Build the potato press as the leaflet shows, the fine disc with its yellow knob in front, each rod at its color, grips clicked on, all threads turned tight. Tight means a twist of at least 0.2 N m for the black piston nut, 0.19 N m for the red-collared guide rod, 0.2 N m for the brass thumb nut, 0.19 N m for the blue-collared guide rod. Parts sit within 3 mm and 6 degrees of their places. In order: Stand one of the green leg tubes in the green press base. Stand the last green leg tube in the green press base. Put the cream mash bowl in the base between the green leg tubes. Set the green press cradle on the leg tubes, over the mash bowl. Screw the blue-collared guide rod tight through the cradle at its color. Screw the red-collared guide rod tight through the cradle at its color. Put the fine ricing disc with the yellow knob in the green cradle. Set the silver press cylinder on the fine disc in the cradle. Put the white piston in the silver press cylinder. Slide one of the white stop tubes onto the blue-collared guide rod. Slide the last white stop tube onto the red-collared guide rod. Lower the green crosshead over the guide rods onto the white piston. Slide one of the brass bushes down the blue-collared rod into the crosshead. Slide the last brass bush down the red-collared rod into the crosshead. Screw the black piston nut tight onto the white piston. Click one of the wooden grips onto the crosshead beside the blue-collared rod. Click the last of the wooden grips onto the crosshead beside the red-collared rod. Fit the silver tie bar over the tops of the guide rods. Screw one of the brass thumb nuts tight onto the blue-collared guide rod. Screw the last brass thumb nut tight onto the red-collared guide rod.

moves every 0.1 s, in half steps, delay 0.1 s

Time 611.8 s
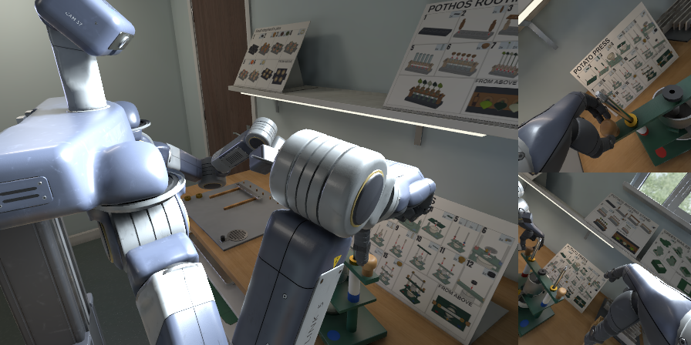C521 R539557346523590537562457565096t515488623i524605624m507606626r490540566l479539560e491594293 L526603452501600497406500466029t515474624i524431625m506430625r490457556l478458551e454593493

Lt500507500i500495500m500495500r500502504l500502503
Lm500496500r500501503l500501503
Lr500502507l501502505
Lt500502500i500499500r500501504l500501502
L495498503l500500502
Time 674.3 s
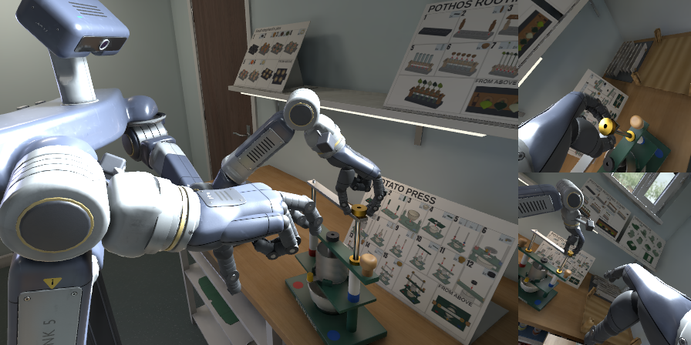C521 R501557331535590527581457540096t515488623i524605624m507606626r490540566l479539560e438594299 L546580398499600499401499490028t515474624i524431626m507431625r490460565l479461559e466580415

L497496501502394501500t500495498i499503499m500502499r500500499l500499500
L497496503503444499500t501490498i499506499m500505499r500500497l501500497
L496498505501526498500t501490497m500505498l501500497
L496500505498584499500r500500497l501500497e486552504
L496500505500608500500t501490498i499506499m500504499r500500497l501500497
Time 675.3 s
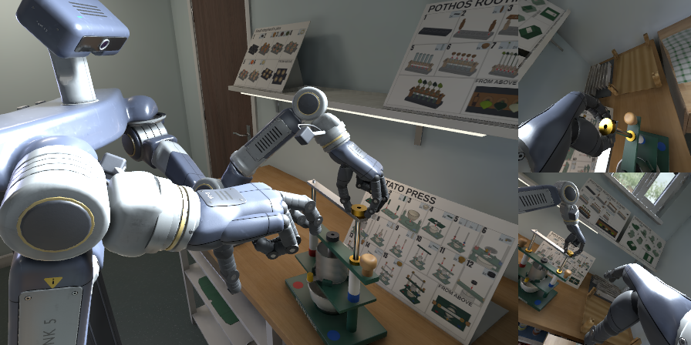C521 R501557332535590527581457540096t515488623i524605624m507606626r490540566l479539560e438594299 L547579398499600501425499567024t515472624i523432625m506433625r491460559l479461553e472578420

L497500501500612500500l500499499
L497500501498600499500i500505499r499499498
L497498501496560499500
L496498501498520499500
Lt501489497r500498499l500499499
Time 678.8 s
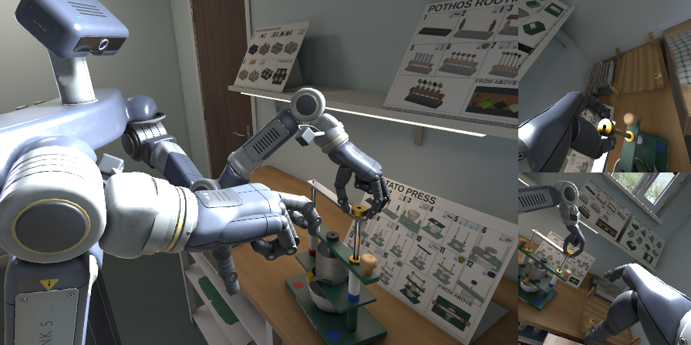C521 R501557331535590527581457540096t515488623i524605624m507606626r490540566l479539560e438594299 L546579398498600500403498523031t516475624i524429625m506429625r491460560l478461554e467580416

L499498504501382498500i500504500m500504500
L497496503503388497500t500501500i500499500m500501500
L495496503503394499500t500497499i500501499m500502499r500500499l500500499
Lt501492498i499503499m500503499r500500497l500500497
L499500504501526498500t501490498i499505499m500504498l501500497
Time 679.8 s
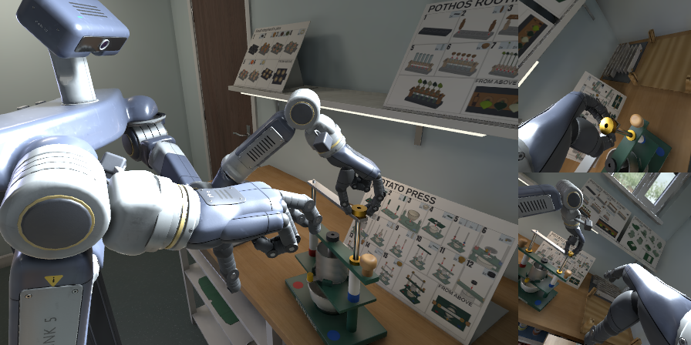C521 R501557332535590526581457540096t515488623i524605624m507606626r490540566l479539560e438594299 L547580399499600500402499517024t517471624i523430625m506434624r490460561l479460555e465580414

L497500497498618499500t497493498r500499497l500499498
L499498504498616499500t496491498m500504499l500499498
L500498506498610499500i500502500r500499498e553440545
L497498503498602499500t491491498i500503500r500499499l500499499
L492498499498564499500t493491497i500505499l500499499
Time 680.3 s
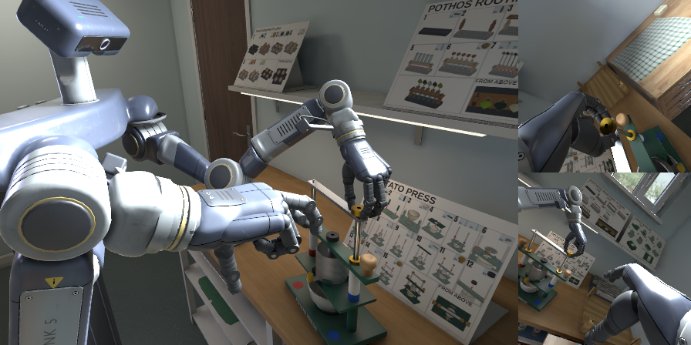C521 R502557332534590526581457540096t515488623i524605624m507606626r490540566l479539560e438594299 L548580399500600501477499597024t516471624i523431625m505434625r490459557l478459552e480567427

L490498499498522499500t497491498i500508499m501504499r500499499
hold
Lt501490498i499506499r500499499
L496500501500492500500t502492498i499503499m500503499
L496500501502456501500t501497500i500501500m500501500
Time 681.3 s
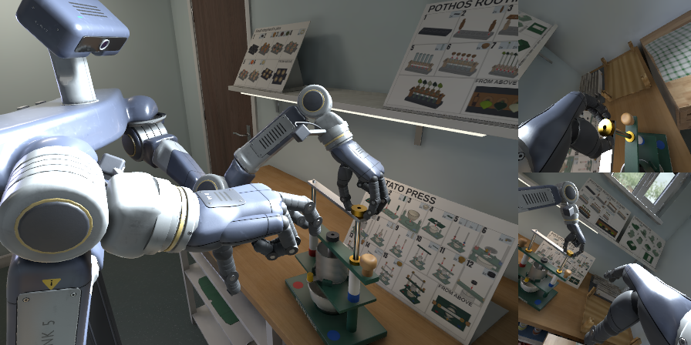C521 R501557331535590527581457540096t515488623i524605624m507606626r490540566l479539560e438594299 L546580398499600500410499544031t512475624i524429626m506430625r490459556l478458551e468580417

L499498504503382499500t504495500i500503500m500502500
L499498504501382498500t503490499i499505499m500505499r500500506l501501505
L497496503501386498500t502488497i499505498m499507498r500499498l500499498
L497494503503392497500m500505498r500500497l501500497
L499496504503442497500t504489498i499506499m500505499r500500497l501500498
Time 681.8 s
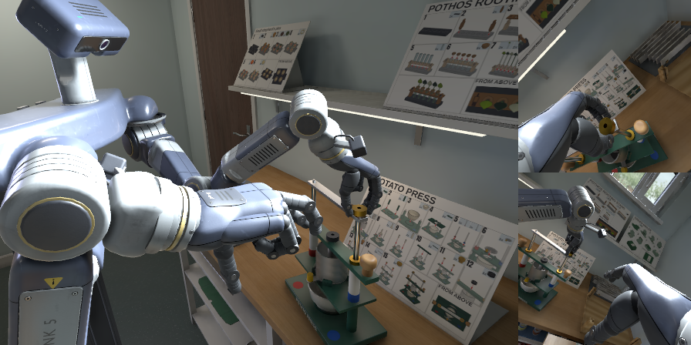C521 R501557331535590527581457540096t515488623i524605624m507606626r490540566l479539560e438594299 L546580398498600499419498442025t512471624i524431625m506432625r490459562l479461556e467572412

L499496504501526498500t505490498r500500497l501499498e489516496
L499498504498584499500l500500498
L499498504501606498500t504489497r500500497l500500498
L499498504501614498500t500490497m500503499l500500498
L497500501500616500500t498491497m500502499r499499497
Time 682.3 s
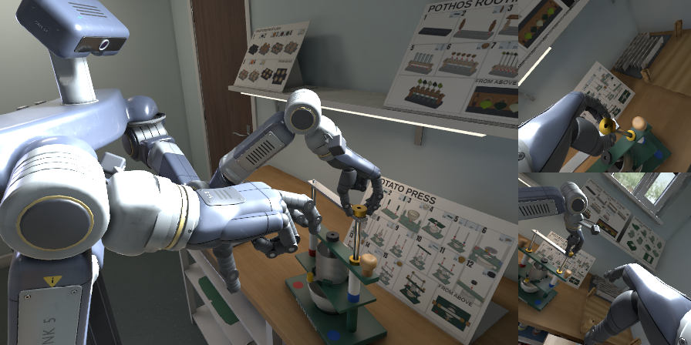C521 R501557332535590526581457540096t515488623i524605624m507606626r490540566l479539560e438594299 L546580399499600500400499506023t518471624i523431625m506434625r491460559l479460553e465580414

L498500499498616499500
L497498497498618499500t496490497i500508498l500499499
L499498504499616497500t495490498i500504499m500504499r500499499e550456540
L500498506498612499500
L499498504497602501500t486491497r500498499l500499499
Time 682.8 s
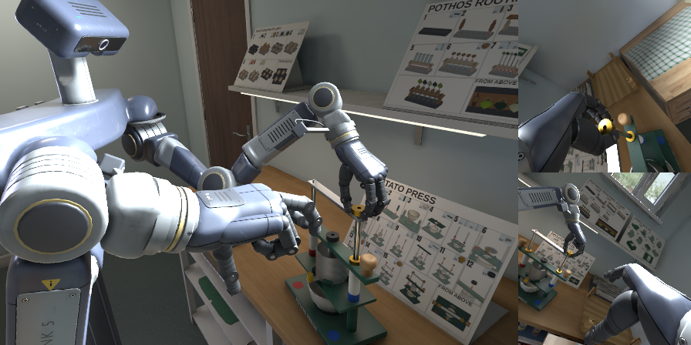C521 R501557331535590527581457540096t515488623i524605624m507606626r490540566l479539560e438594299 L547580398500600501450499587021t527469623i524433625m504433625r490458557l479459551e474575421

L494498500498564499500
Lt479496499i500504499m504501499
Li500506499
L497500501500502500500t491491497i500504499
L503500503i500501500
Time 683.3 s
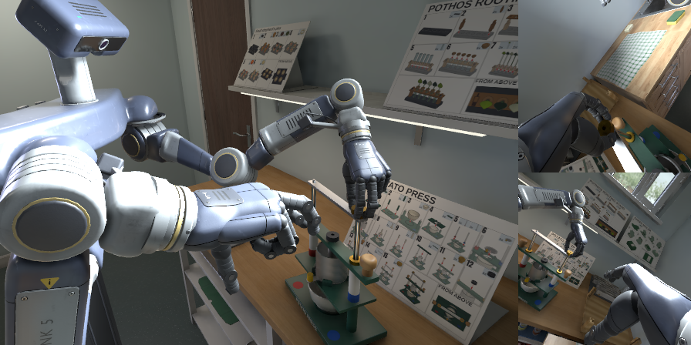C521 R500557331535590527581457540096t515488623i524605624m507606626r490540566l479539560e438594299 L546580398500600500487500599023t517472624i524435625m507432625r490457556l478458551e481566428

hold
hold
Lt495492498m500503499
Lt498498500i500501500m500501500
Lt500501500i500499500m500499500
Lt500502500i500498500m500498500
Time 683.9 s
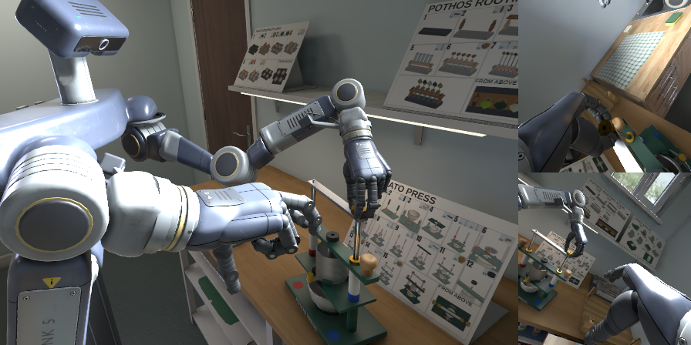C521 R501557331535590527581457540096t515488623i524605624m507606626r490540566l479539560e438594299 L546580398500600500487500599025t519473624i524433625m507431625r490457556l478458551e481566429

Lt499503500i500496500m500496500
Lt499503500i500496500
Lt498503500
hold
Lt499502500
hold
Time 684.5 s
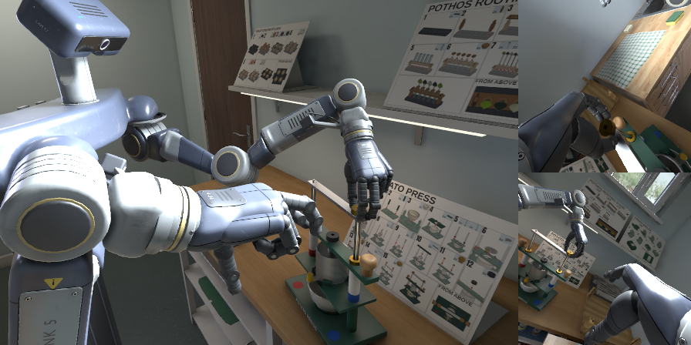C521 R501557331535590527581457540096t515488623i524605624m507606626r490540566l479539560e438594299 L547580398500600500487500599034t517477624i524429625m507428625r490457556l478458551e481566429

L497500503500492500500
L497498503500460500500
L495496503500428500500
L496496501500412500500e457546457
L496496501500410500500t499501500r500502502l500501502
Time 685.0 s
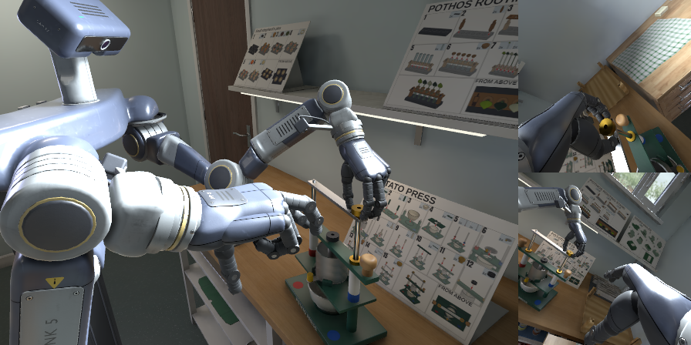C521 R501557331534590527581457540096t515488623i524605624m507606626r490540566l479539560e438594299 L547579398500600500443500582035t517478624i524429625m507428625r490457556l478458551e474574422

L495498503500410500500i500499500r500503504l500501503
L497498503501416498500t498496500i499503500m500504500r500503510l501502509
L499498502501448498500i499504500m500505500r500501508
L499498502500482500500t499496500m500505500
Lt500496500i500504500m500505500
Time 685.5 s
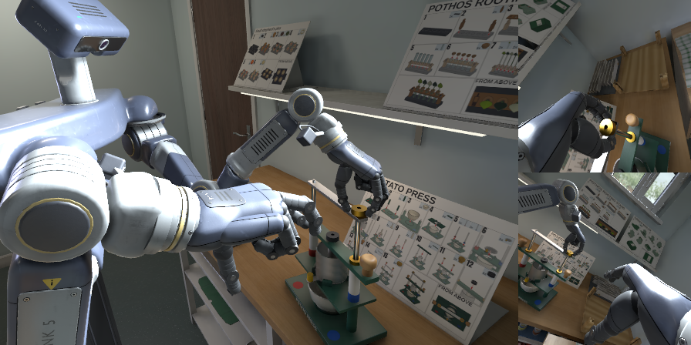C521 R501557331535590527581457540096t515488623i524605624m507606626r490540566l479539560e438594299 L547579398500600500407500538028t515474624i523432625m507432625r490460566l479461560e468580417

Lt500496500i500504500m499500500
Lt500499500i500499500m499501500
Lt501485496i499506498m499508497r500500499l500500498
Lt502472490i498513496m500515494r500500497
L497500503t502473490i498514496l501500497
L497502503t502472489i498514496m500516494r500500497
L497504503500504500500t502472489i498515496m499516494r500500497l501500498
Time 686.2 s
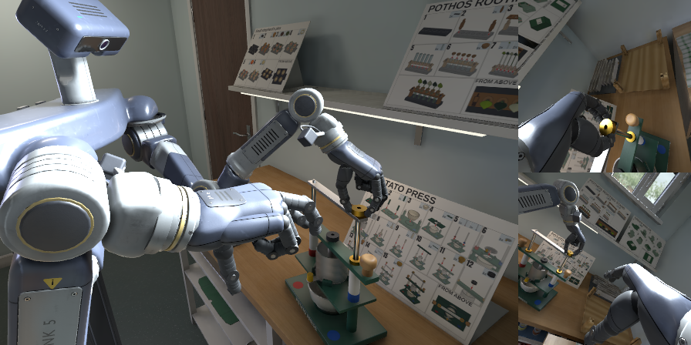C521 R501557331535590527581457540096t515488623i524605624m507606626r490540566l479539560e438594299 L547579398500600500407500538023t516471624i523434625m507433625r490460563l479461558e468580417

L497504503502524501500t502470488i498516495m499517493l500500498e506492502
L499504504502544501500t503466485i498518494m499519492r500500497l500500498
L497504503500554500500t502463483i498520493m499520491l500500498
L497504501499556502500r500499497l500499498
L496504501499556502500t497464483m499518492l500499498
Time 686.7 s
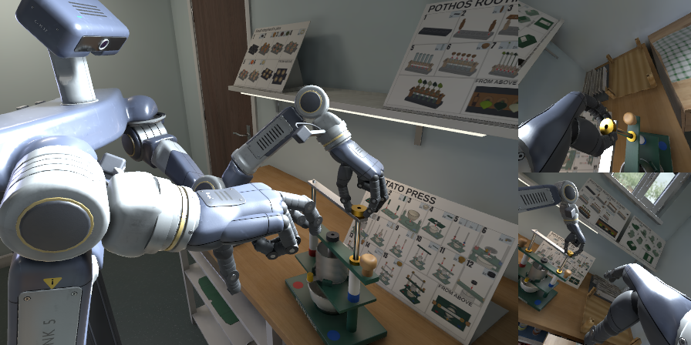C521 R501557332535590527581457540096t515488623i524605624m507606626r490540566l479539560e438594299 L547579398500600500424500565021t522470624i524434625m506436625r490460559l479460554e472577420

L496504501500554500500
L494504500500534500500t493464483m500516493r500499498l500499498
hold
Lt490464483m501515493
L494502500500504500500t489464483r499498499
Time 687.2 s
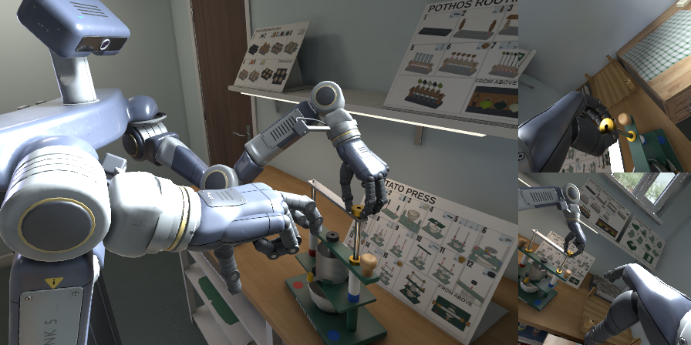C521 R501557331535590527581457540096t515488623i524605624m507606626r490540566l479539560e438594299 L547579398500600500446500584019t524470623i524434625m504437624r490459556l478459551e475574422

hold
Lt496472489i498516495m501512495r500499500
Lt496490498i499505499m500504499r500501500
Lt500501500i500499500m500499500
Lt500502500i500498500m500498500r500501500
Lt500503500i500497500m500497500
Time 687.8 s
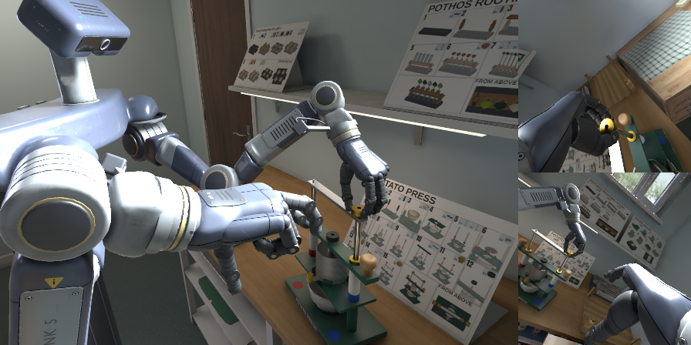C521 R501557331535590527581457540096t515488623i524605624m507606626r490540566l479539560e438594299 L547579398500600500446500584023t524472624i524432626m504435625r490458556l478459551e475574422

Lt500504500i500496500m500497500
Lt495508500i500495500m501493500r500500503l500501504
Lt492508500i500498500m501492500r500501503l500501503
Lt490507500m502493500r500501507l500500504
Lt491505500m501498500l500500503
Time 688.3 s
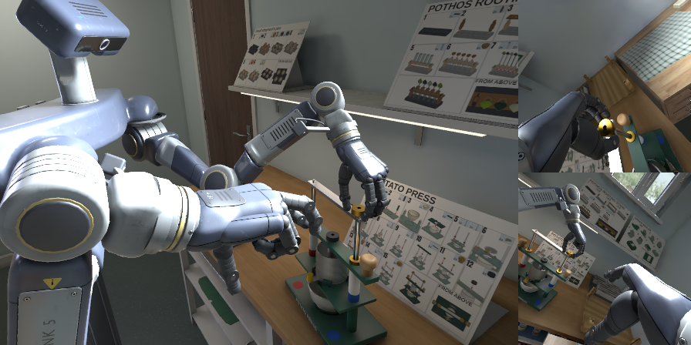C521 R501557331535590527581457540096t515488623i524605624m507606626r490540566l479539560e438594299 L547580398500600501447500585037t518479624i524427625m505427625r490459559l478460554e475574422

Lm501501500l500500503
Lt496501501r500500502
Lr500500502l500500502
Lt499499501r500500502
Lt500499500l501501502
L499500504t501498500
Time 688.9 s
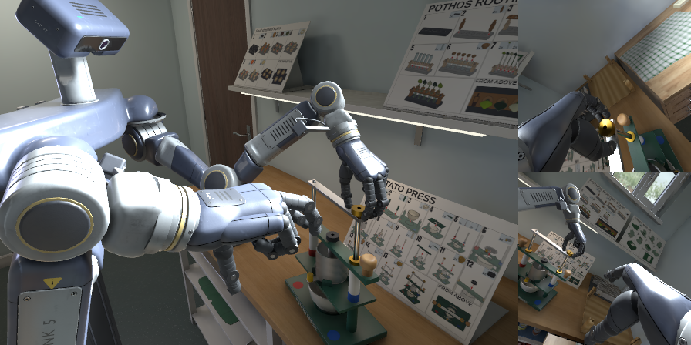C521 R501557331535590527581457540096t515488623i524605624m507606626r490540566l479539560e438594299 L547580398500600501447499585040t512482625i524428625m506427625r490460566l478460559e475574422

L499490504
L499478508500498500500t502498500
L503466522500494500500
L507462542500488500500t502499500i499499500
L509474570498480499500
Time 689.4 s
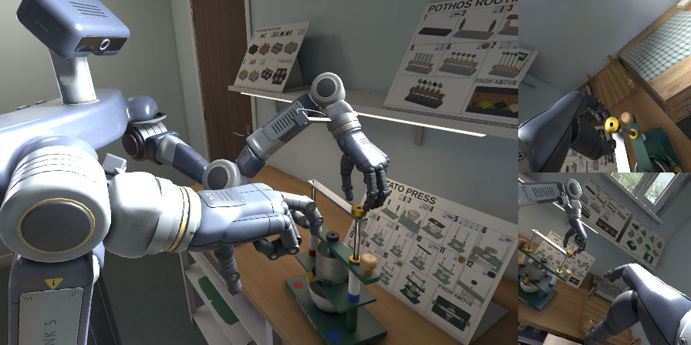C521 R501557331535590527581457540096t515488623i524605624m507606626r490540566l479539560e438594299 L548573403500600501443499582038t514480625i524428625m506427625r490460566l479460559e477570424

L507496593498474499500e510512520
L502516602500472500500e506524519
L496524602500472500500t500501500
L488530599500472500500
L482534599502472501500i500499500m500499501
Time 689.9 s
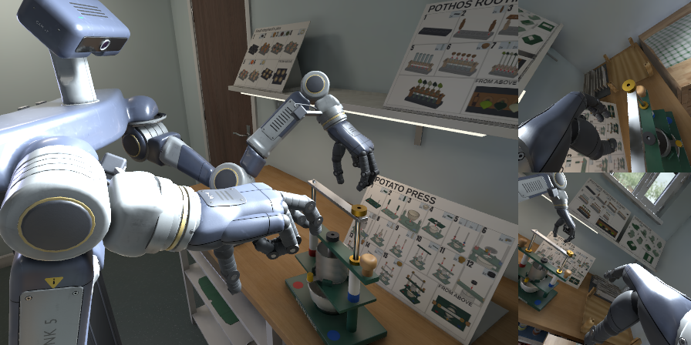C521 R501557331535590527581457540096t515488623i524605624m507606626r490540566l479539560e438594299 L549577429500600500423501564038t514480625i523427625m506427625r490460566l479460559e479578430

L478536598501472503500
L476536598500472500500m500499500
L473536596500470500500e491538520
L469538595502470501500e489536520
L465538594502470501500e490536524
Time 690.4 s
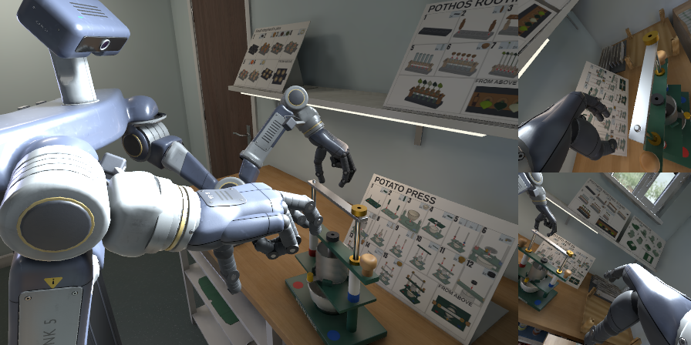C521 R501557331535590527581457540096t515488623i524605624m507606626r490540566l479539560e438594299 L542588456500600500409500540040t514480625i523426625m507426625r490460566l479460559e477590437

L461538593499468502500e490536524
L459538592499468502500e488534523
L457536591500468500500t501501500i500499500
L456536589500466500500
L454536588502466501500
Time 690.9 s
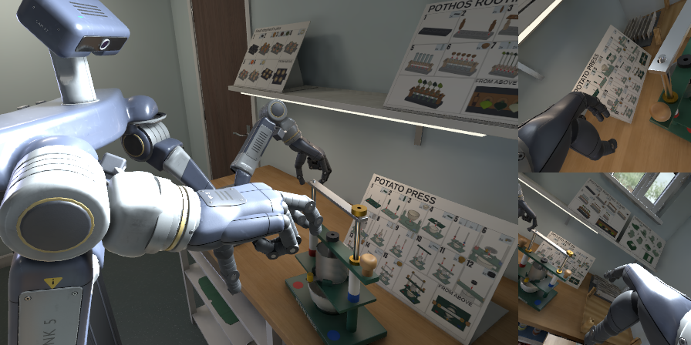C521 R501557331535590527581457540096t515488623i524605624m507606626r490540566l479539560e438594299 L532599481500600499400500510041t515481625i523425626m507426625r490460566l479460559e473600444

L450536587502466501500
L449536586500466500500m500499500
L447536586500464500500e486522518
L445536585500464500500e486520517
L443534584502464501500e485522520
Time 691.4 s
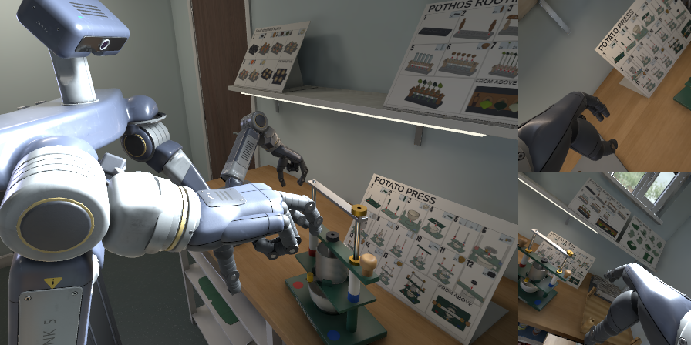C521 R501557331535590527581457540096t515488623i524605624m507606626r490540566l479539560e438594299 L518609505500600499403500476041t515481625i523425626m507425625r490460566l479460559e468607450

L440534581502464501500t500501500e485520520
L438534581500464500500e485518520
L438532579500464500500
L437532578502464501500
L435532576502464501500i500499500m500499500
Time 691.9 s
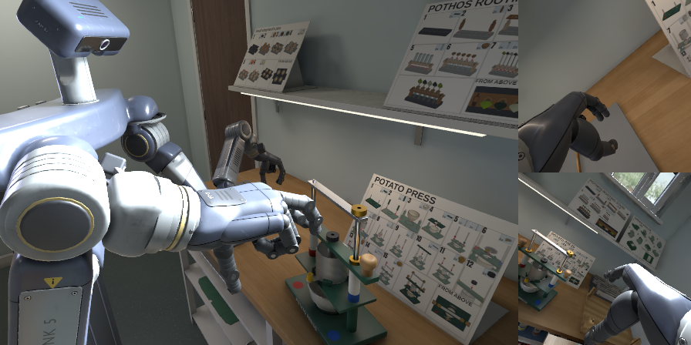C521 R501557332535590527581457540096t515488623i524605624m507606626r490540566l479539560e438594299 L501618527500600500417500444042t515482625i523425626m507425625r490460566l479460559e464612456

L431532574500464500500
L430532574500464500500
L430532572500464500500e498504520
L428530571500464500500e501500521
L426528571502464501500
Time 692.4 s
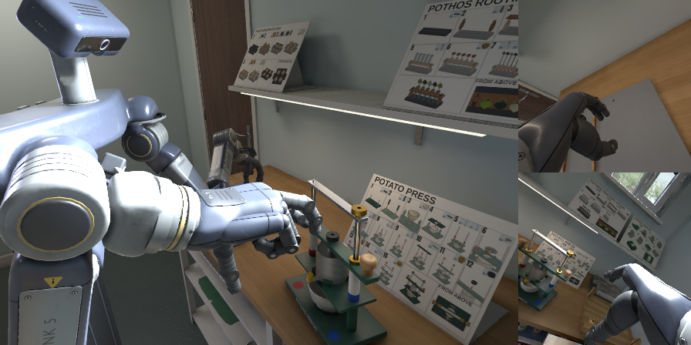C521 R501557332535590527581457540096t515488623i524605624m507606626r490540566l479539560e438594299 L482627547500600499441500419043t515482625i523424626m507424625r490460566l479460559e463614463

L423530567501464503500
L421530567500464500500
L422528565500464500500
L419526562502466501500
L417526561502466501500e504492539
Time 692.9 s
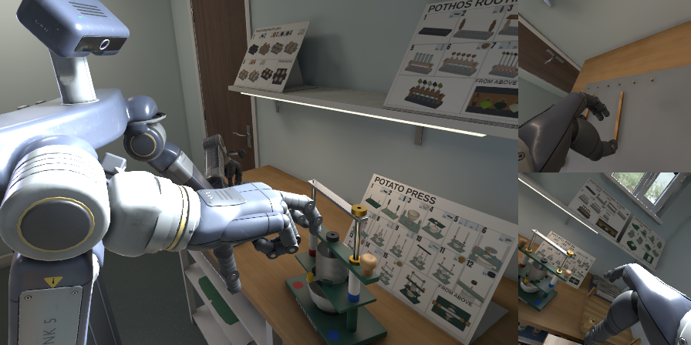C521 R501557332535590527581457540096t515488623i524605624m507606626r490540566l479539560e438594299 L461635566500600499472499404043t515482625i523424626m507424625r490460566l479460559e462614473

L417528559500466500500
L416526557500468500500
L412524555502468501500
L411524553502470501500
L410524549502472501500
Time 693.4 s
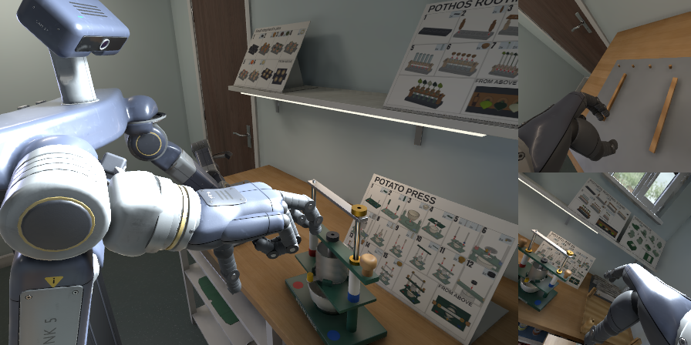C521 R501557332535590527581457540096t515488623i524605624m507606626r490540566l479539560e438594299 L437643581500600499503499400043t515482625i523424626m507424625r490460566l479460559e462612487

L409524546502472501500e488486555
L406524543500472500500
L407522539500474500500
L414518531501480503500
L425516524501484503500
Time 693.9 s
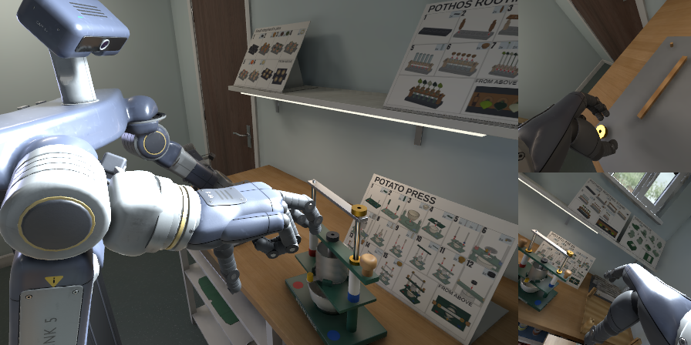C521 R501557332535590527581457540096t515488623i524605624m507606626r490540566l479539560e438594299 L412649593500600499527499404043t515482625i523424626m507424625r490460566l479460559e456608502

L449510515502488501500
L468506506
L485502501500498500500
hold
hold
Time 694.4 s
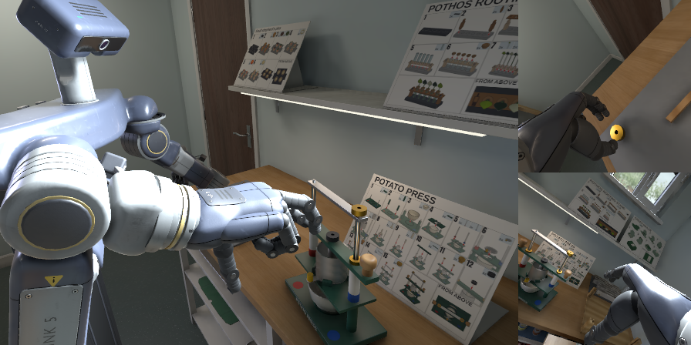C521 R501557332535590527581457540096t515488623i524605624m507606626r490540566l479539560e438594299 L404651595500600499533499405043t515482625i523424626m507424625r490460566l479460559e453607506

L498500499
hold
Le486514491
Le468532483
Le460536481
Le458534482
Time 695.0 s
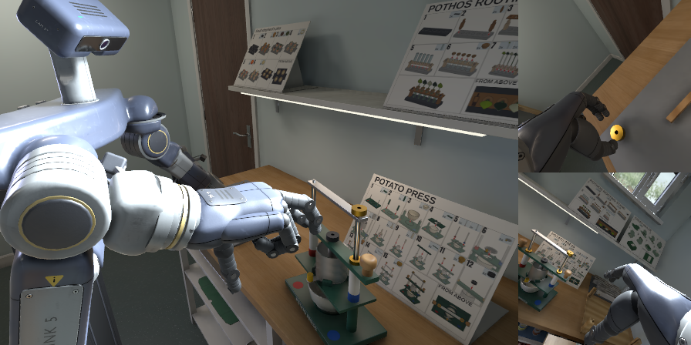C521 R501557332535590526581457540096t515488623i524605624m507606626r490540566l479539560e438594299 L404651595500600499533499405043t515482625i523424626m507424625r490460566l479460559e447613504

Le457530484
Le459526484
Le458522486
Le458520488
Le459518489
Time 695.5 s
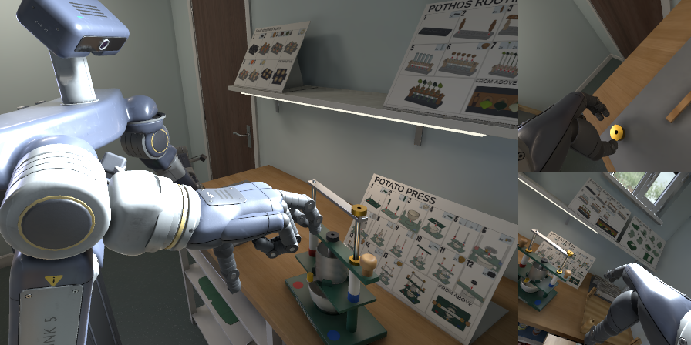C521 R501557332535590526581457540096t515488623i524605624m507606626r490540566l479539560e438594299 L404651595500600499533499405043t515482625i523424626m507424625r490460566l479460559e435620500

Le461514491
Le463510492
hold
hold
hold
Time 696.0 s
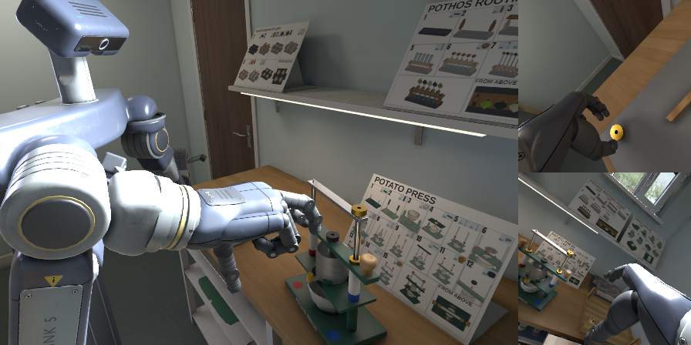C521 R501557332535590526581457540096t515488623i524605624m507606626r490540566l479539560e438594299 L404651595500600499533499405043t515482625i523424626m507424625r490460566l479460559e428622498

L498510499502500501500
L499520497
L499532496
L499540496
L499534497
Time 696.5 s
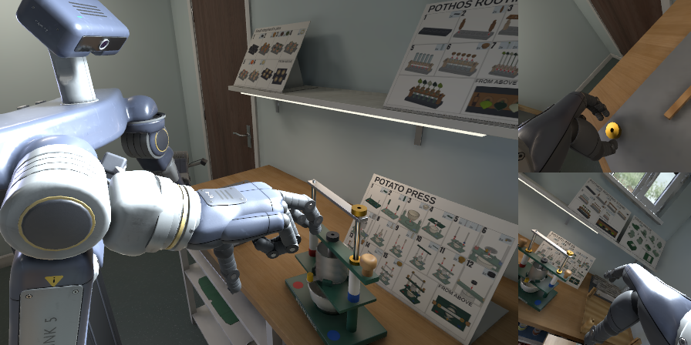C521 R501557332535590527581457540096t515488623i524605624m507606626r490540566l479539560e438594299 L404658594500600500533500405043t515482625i523424626m507424625r490460566l479460559e428623495

L498522499503500499500
L498512499
hold
hold
Lt500495500i500504500m500504500
Lt500488500i500512500m500512500
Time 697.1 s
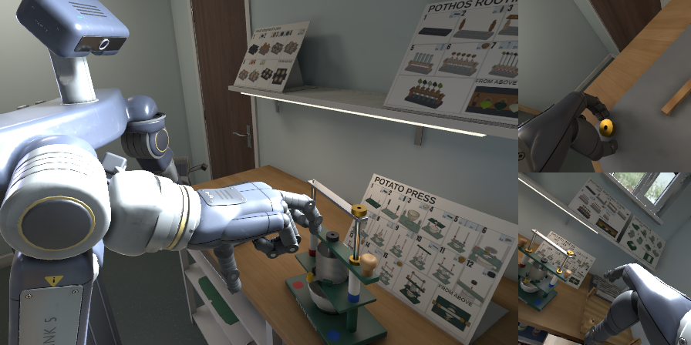C521 R501557332535590526581457540096t515488623i524605624m507606626r490540566l479539560e438594299 L405661594500600501533501405042t515481625i523425626m507424625r490460566l479460559e427624494

Li500512500m500512500
Lt500496499i500502499m500502499
Lt500492498i500502499m500502499r500500498l500500498
Lt501488497i499503499m499504498r500500497
Li499505499l501500497
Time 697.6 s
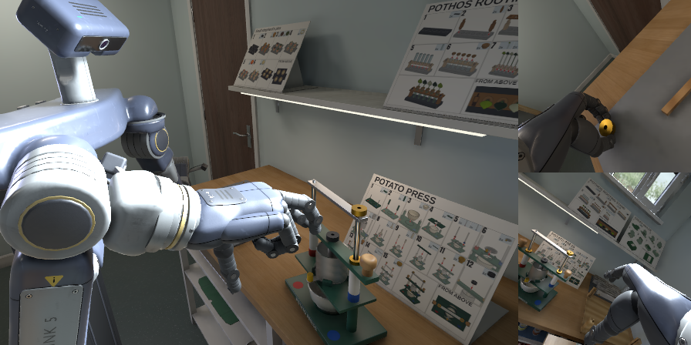C521 R501557332535590526581457540096t515488623i524605624m507606626r490540566l479539560e438594299 L405661594500600501533501405025t515472624i524433625m506432625r490460564l479460558e427624494

L497492501i499506499m500507498r500500497
L497484501r500500497l501499498
L498474499t500490497l500500498
L498468499r500500497l500500498
L498472499
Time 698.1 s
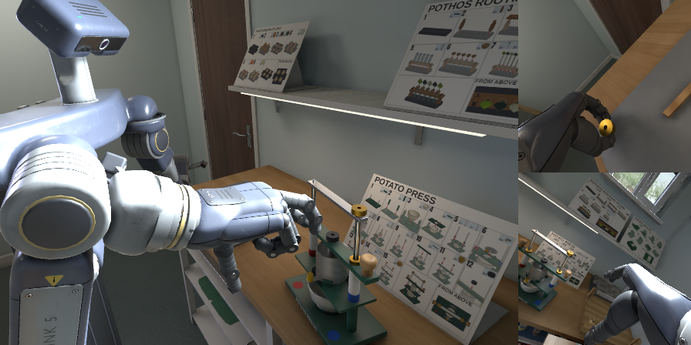C521 R501557332535590526581457540096t515488623i524605624m507606626r490540566l479539560e438594299 L405656594500600501533501405024t515472624i523434625m507433625r490460560l479460555e428623495

L498480499r500499497l500499498
L498490499
hold
Lr499499498l500499498
hold
L498496499
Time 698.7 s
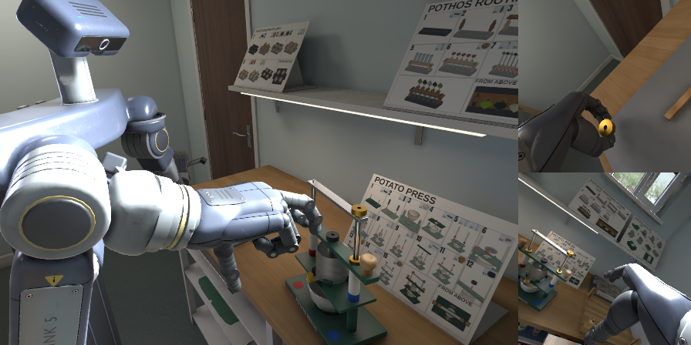C521 R501557332535590526581457540096t515488623i524605624m507606626r490540566l479539560e438594299 L405653594500600501533501405024t515472624i523434625m507433625r490458556l478458551e428623496

L505490497r500498499
L515484492500502500500
L535478484500504500500
L555472474500506500500
L574468465500508500500
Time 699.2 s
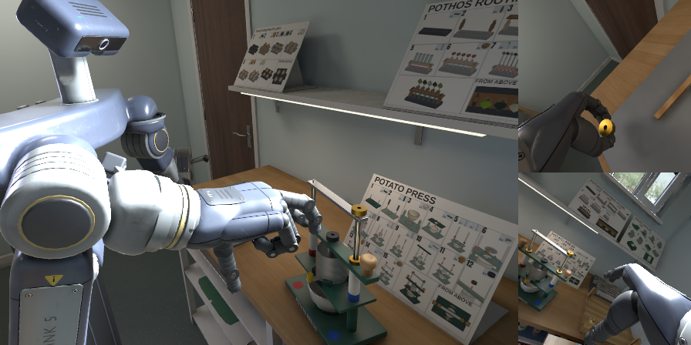C521 R501557332535590526581457540096t515488623i524605624m507606626r490540566l479539560e438594299 L412649591500600501530501405024t515472624i523434625m507433625r490457556l478458551e429624493

L585468458498510499500
L586468455498510499500
L585468454500512500500
L585468452500514500500
L585468452498514499500
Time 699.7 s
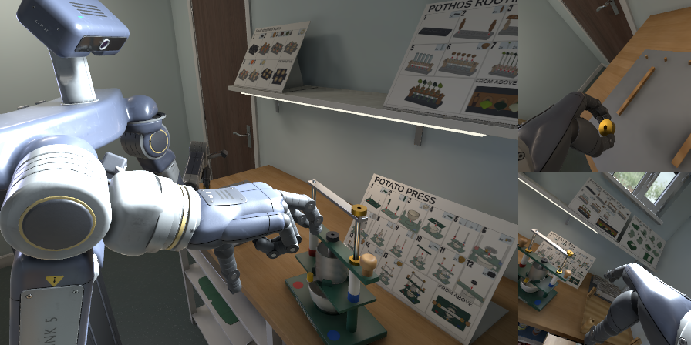C521 R501557332535590526581457540096t515488623i524605624m507606626r490540566l479539560e438594299 L434641580500600501521501402024t515472624i523434625m507433625r490457556l478458551e431626486

L582468449498514499500
L581466446499516497500
L581466446499516497500
L579466446500516500500
L578464443500518500500
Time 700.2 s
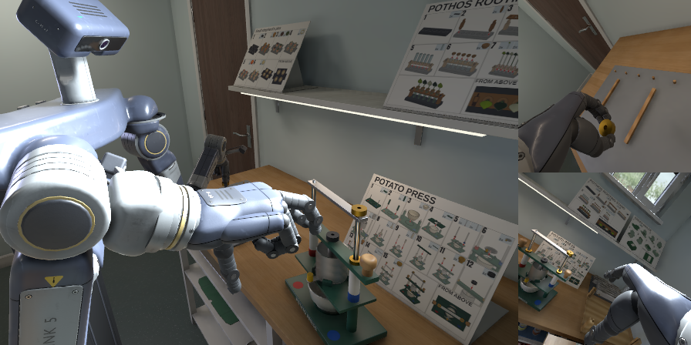C521 R501557332535590526581457540096t515488623i524605624m507606626r490540566l479539560e438594299 L460631564500600501505501400024t515472624i523434625m507433625r490457556l478458551e433627481

L576462441498518499500e511498504
L574462440498518499500
L571462439500520500500
L569460436501520498500
L567460436499520497500
